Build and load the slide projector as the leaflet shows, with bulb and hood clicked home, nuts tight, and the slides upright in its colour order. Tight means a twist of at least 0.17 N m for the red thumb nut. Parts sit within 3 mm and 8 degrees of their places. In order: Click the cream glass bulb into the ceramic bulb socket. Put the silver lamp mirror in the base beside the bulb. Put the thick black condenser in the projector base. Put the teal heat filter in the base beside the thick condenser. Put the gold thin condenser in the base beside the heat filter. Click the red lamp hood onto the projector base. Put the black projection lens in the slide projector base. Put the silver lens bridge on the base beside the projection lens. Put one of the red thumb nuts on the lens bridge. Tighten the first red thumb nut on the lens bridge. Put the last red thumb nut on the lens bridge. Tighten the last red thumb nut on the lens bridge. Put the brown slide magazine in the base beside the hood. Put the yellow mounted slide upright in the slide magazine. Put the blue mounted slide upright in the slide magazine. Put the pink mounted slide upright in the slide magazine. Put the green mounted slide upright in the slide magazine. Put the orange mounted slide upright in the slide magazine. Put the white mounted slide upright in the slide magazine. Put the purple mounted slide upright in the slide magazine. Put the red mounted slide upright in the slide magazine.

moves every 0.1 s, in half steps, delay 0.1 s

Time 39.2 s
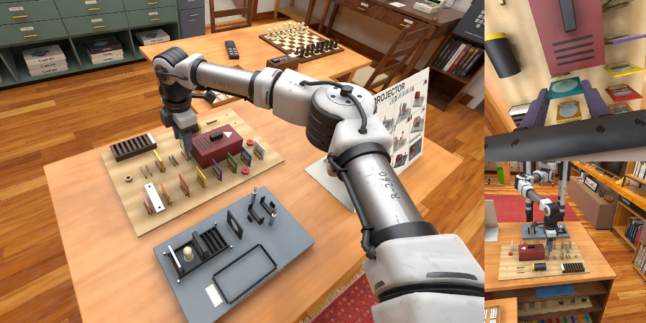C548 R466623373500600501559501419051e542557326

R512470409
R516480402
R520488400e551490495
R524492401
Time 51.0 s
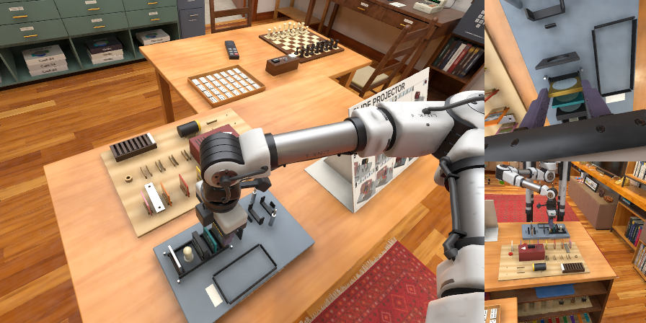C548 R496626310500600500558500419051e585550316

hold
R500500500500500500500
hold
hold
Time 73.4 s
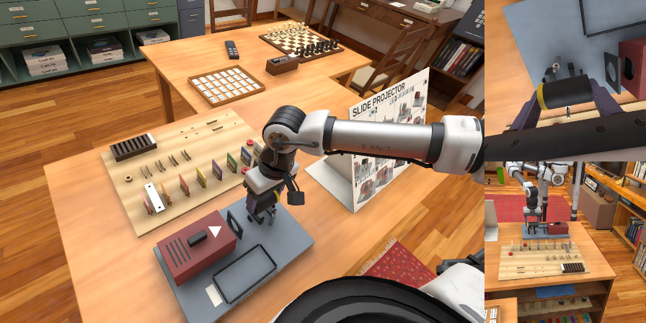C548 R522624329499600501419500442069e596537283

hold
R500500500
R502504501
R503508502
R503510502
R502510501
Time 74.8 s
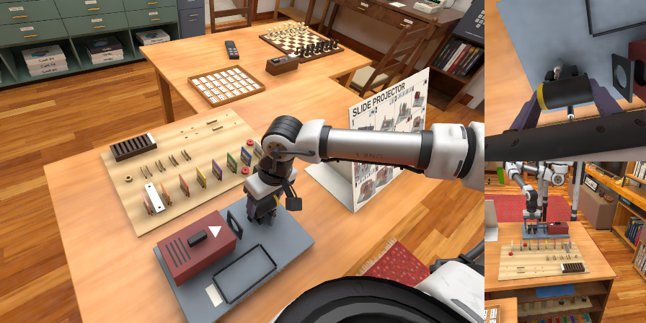C548 R523630330500600501419500442069e596540284

R500510500
R500510500
R500508500
R500506500
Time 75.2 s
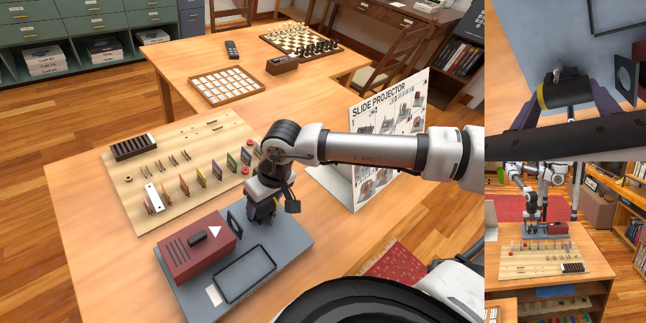C548 R523632330500600501419500442069e596541285

hold
R500502500500500500514
R500502500500500500510
hold
hold
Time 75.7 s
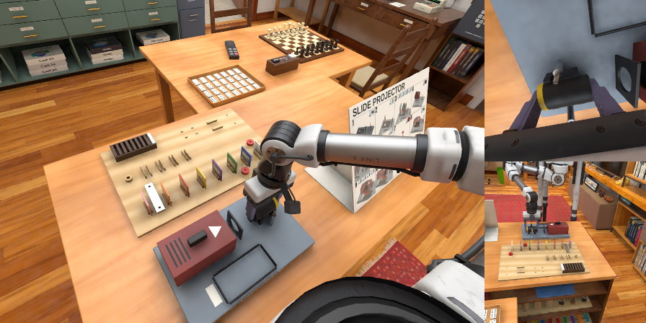C548 R523633330500600501419501442071e596541285

hold
hold
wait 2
R500486500
R500470500500498500500
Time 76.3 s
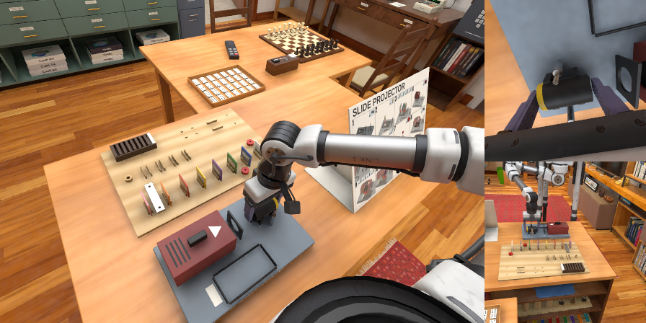C548 R523633330500600501419501442079e596542285

R500458500500494500500
R500456500500488500460
R496460502500476500460
R492468507498468499460
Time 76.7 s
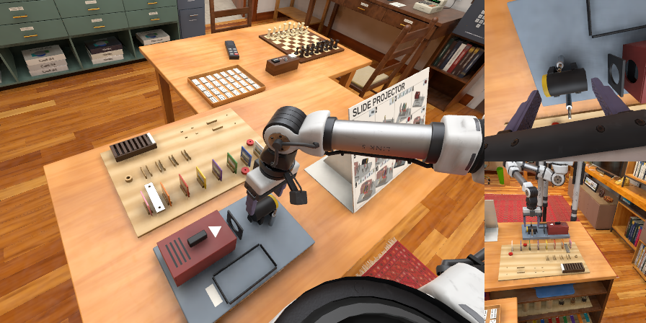C548 R523624330500600502423501436079e596537283

R484474512498464499500
R479478513500462500500
R475484515500462500500
R473492519499462502500
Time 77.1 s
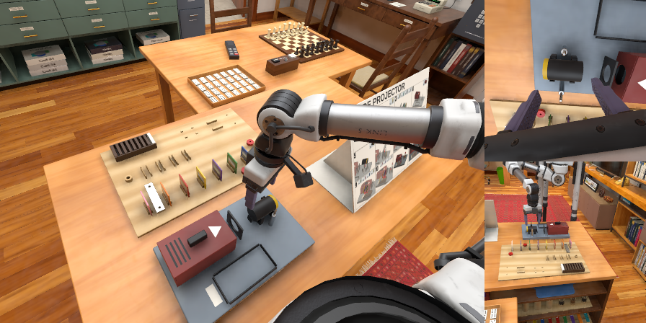C548 R519618332500600501443501418079e594534285

R470498520499462502460
R469500517500462500472
R469502514500462500500
R467502513500462500500
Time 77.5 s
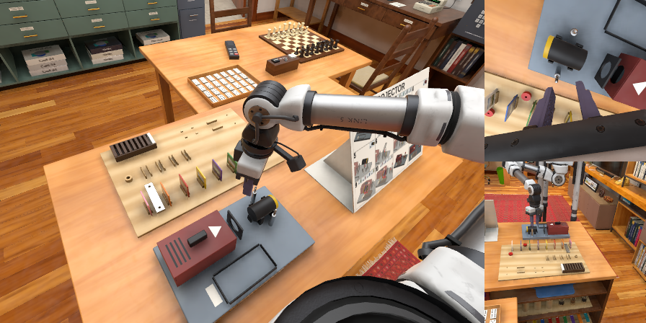C548 R512617336499600500469500405033e590536292

R467502513500462500500
R466504510502462501500
R466504510502462501500
R466502510500464500500
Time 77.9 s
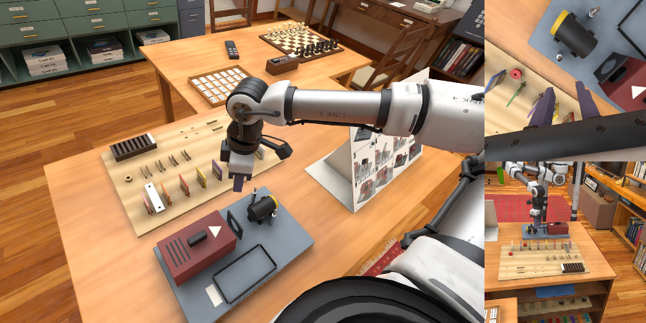C548 R505618338499600500498500400033e585538299

R466502510500464500500
R465504508500462500500
R465504508500462500500
R465502508500462500500
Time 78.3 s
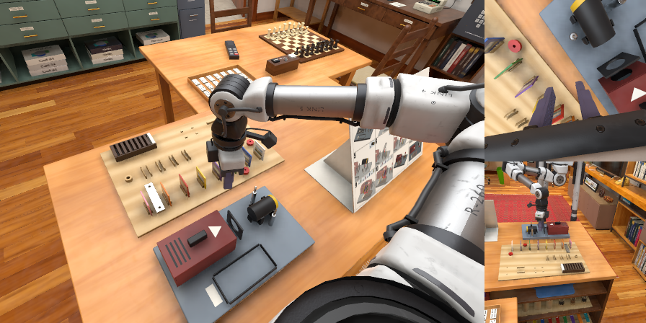C548 R497619340499600500526500403033e580539305

R466502506500462500500
R466502506502462501500
R465504505502462501500
R465502505500462500500
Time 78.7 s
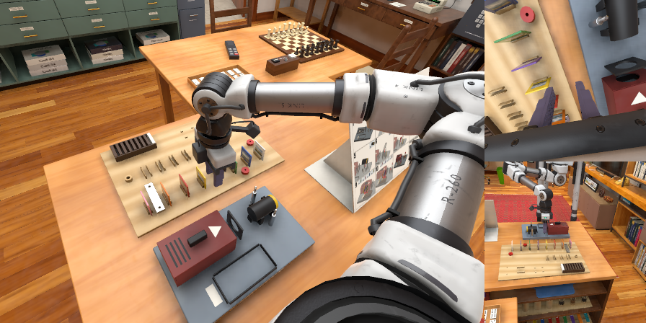C548 R490619342499600500553501415033e574541311

R465502505500462500500
R466502503500462500500
R466504503500462500500
R466504503500464500500
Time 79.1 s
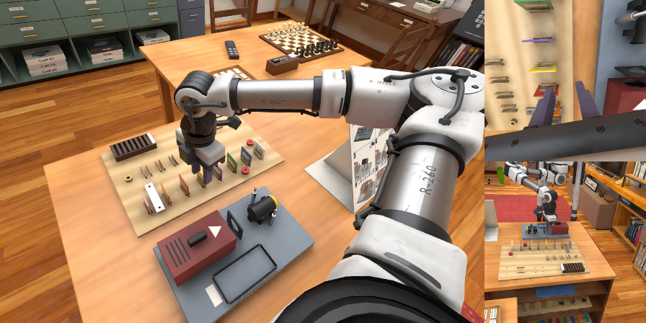C548 R482620342500600500575500434033e568543316

R464504502500464500500
R464502502500462500500
R464502502500462500500
R465502500500462500500
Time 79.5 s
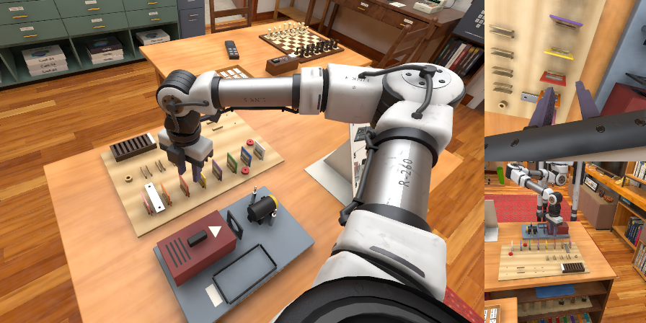C548 R474620343500600500591500458033e562544320

R465502500502462501500
R465504500502462501500
R465504500500462500500
R464504502500462500500
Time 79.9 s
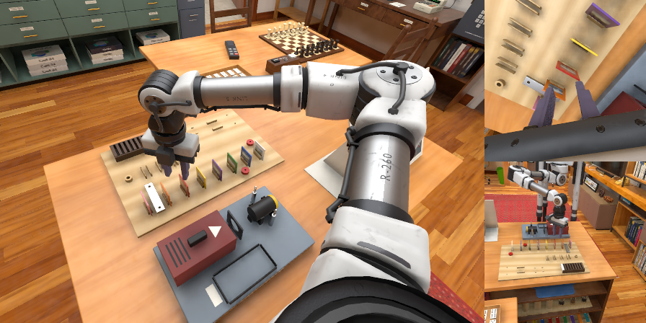C548 R467621343500600500599500485033e555546324

R465502500500462500500
R465502500500462500500
R465502500500462500500
R466502499499462502500
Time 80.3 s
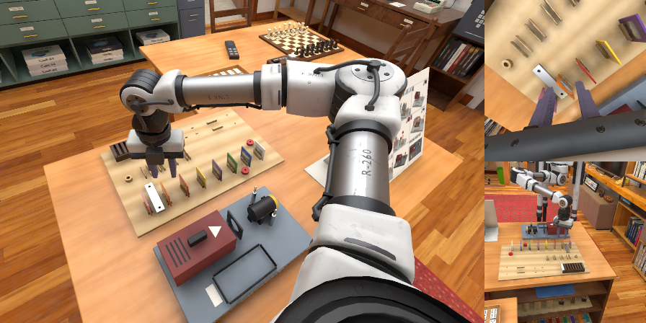C548 R459622343500600500599500514033e548547327

R466502499499464502500
R466504499502464501500
R468506500502468501500
R473506498500472500500
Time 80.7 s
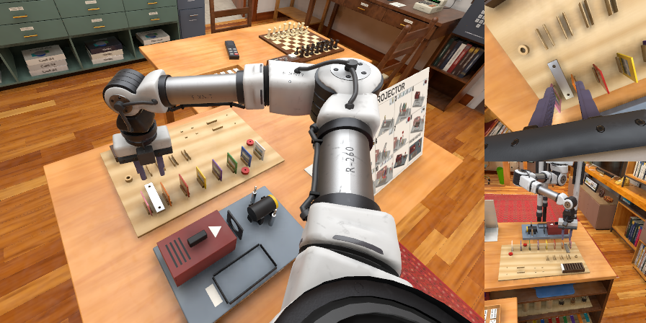C548 R451622343499600500591500541033e541549329

R482508499500476500500
R489512498500482500500
R496518500500490500500
R498520499
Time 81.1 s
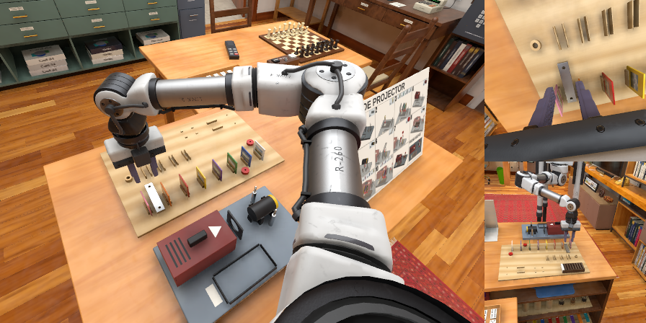C548 R448625343500600500584500555033e537550330

R500514500
hold
hold
hold
R500510500
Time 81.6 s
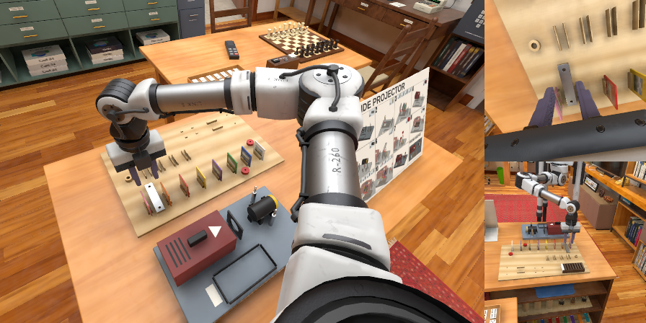C548 R448627343500600500583500555033e537552330

R499524502e502520501
R499538502500502500500
R500546500
R500544500
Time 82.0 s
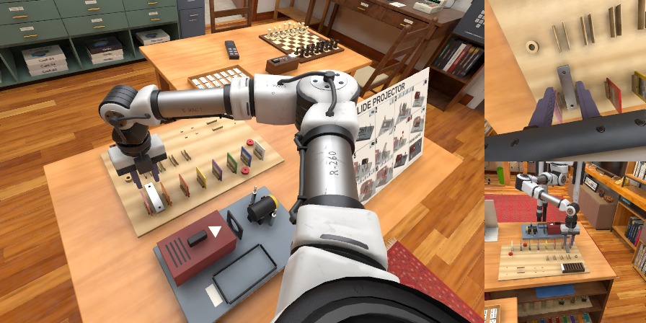C548 R448632343500600500584500555033e536555331

R500536500
R500528500
R500518500
R502510501
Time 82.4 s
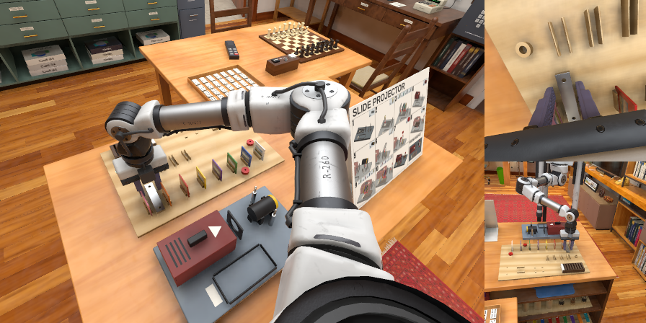C548 R448640343500600500584500555033e535559331

hold
R500500500
R500498500500500500479
hold
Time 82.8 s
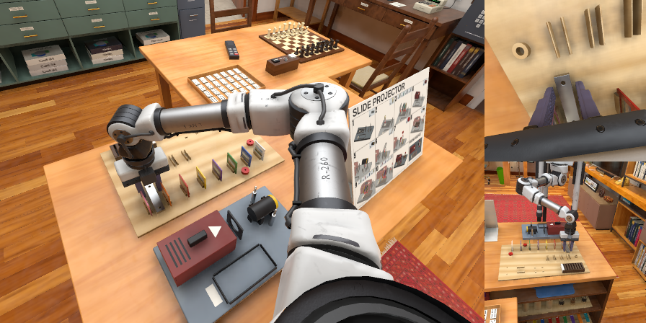C548 R448641343500600500584500555033e535560331

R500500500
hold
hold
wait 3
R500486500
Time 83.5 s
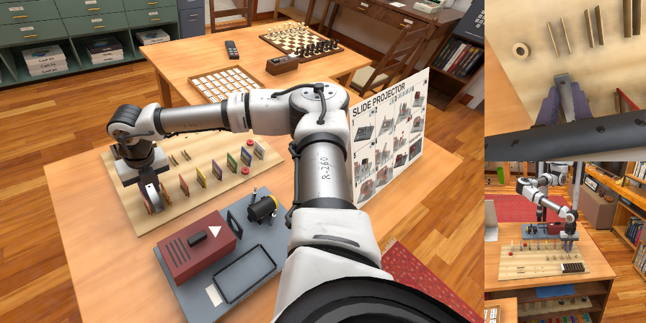C548 R448641343500600500584500555021e535560331

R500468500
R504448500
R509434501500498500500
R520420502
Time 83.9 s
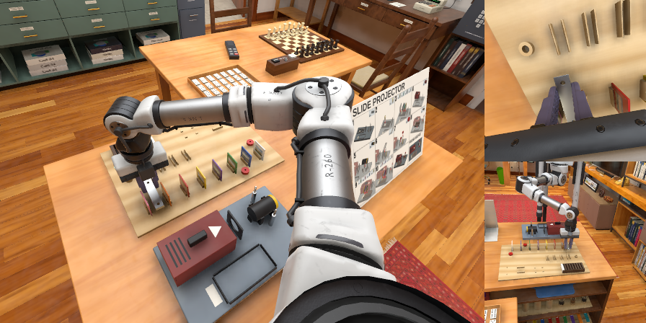C548 R448635343499600500584500555021e536556331

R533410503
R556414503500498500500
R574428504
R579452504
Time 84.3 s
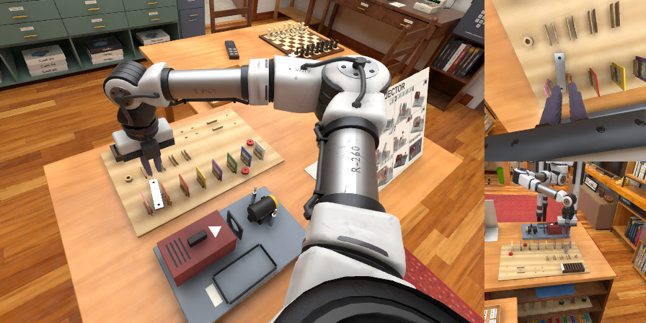C548 R456616344499600501583500556012e545546328

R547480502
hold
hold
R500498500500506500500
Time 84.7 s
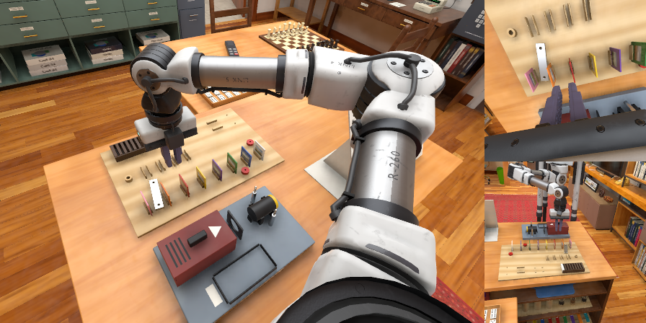C548 R466610344499600501583500556012e555542323

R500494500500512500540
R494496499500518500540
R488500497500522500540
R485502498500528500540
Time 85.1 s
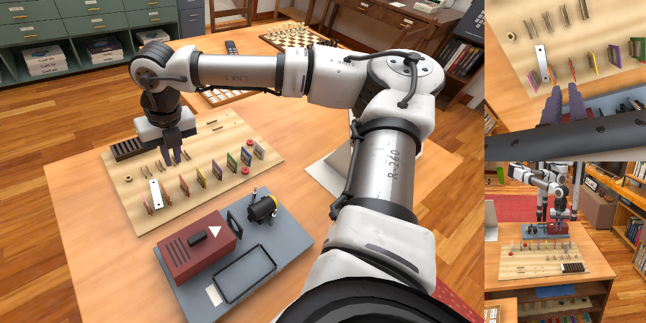C548 R466609344499600501587500549012e554542323

R485504498500536500540
R485506498500538500540
R483508497500538500540
R483508497500538500538
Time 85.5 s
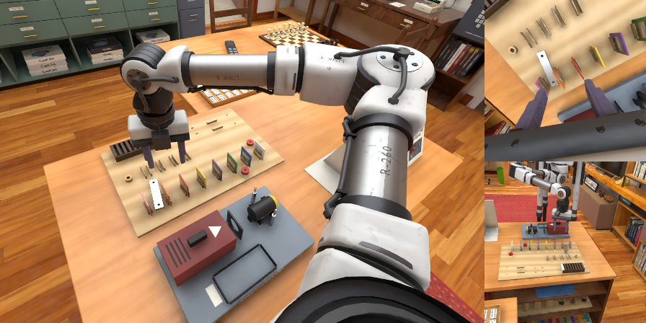C548 R462610343499600501596500526066e551541325

R485508498500538500500
R486508496500538500500
R486510496500538500500
R485510498500536500500
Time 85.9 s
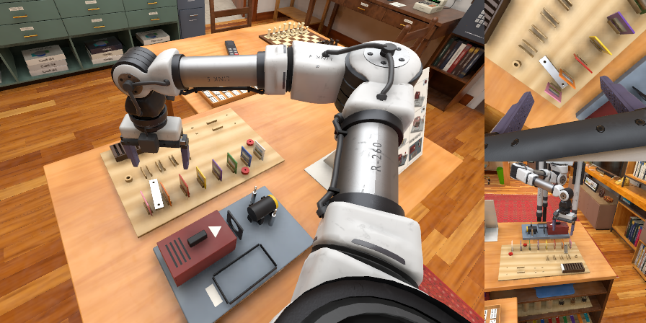C548 R459612343500600501600500498104e548541326

R485510498500536500500
R486510496500538500500
R488512497500538500500
R488514497500538500500
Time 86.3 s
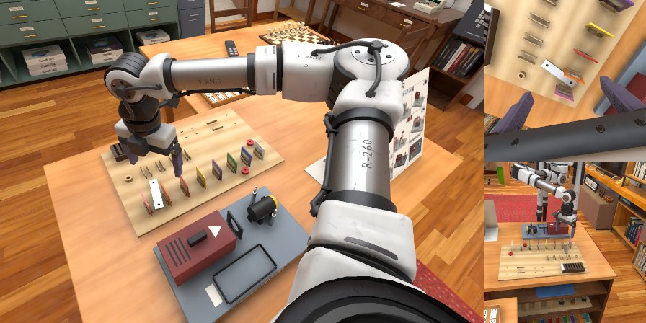C548 R456614342500600501595500469104e544541327

R489514498500538500500
R489514498500538500500
R491516499500536500500
R492518498500536500500
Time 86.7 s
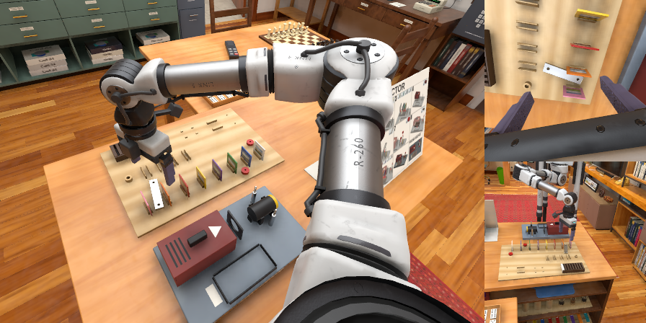C548 R453617342500600500582500443104e541541328

R494516499500538500500
R496516500500538500500
R496516500502536501500
R498516499502532501500
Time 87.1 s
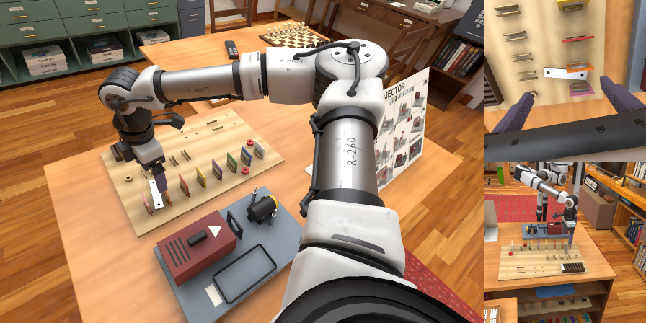C548 R452621342500600500563500422104e539542329

R498514499500528500500
R498512499500524500500
R500510500500518500500
R500512500500510500500
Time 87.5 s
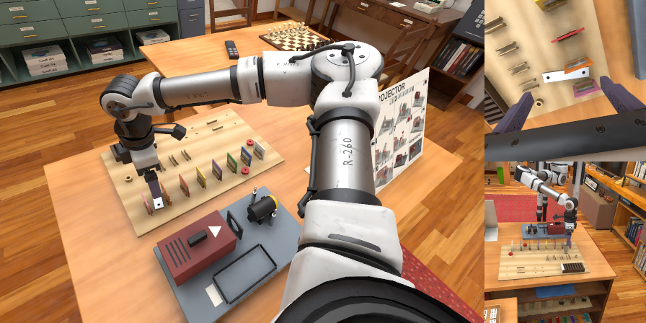C548 R451624341500600501545501410104e539543329

R500516500499504502500
hold
hold
R500500500
